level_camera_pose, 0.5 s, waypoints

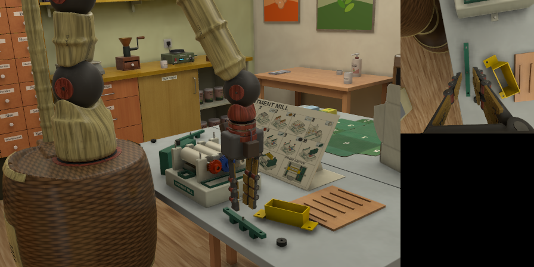R 77 461 993, -2 100 4, 88 0 48, 28. Base. Camera 1254, -2 28 96, 100 6 0
R519615498498600504588500548028 B500500500

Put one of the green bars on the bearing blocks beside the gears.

R519623498500600500588500547028
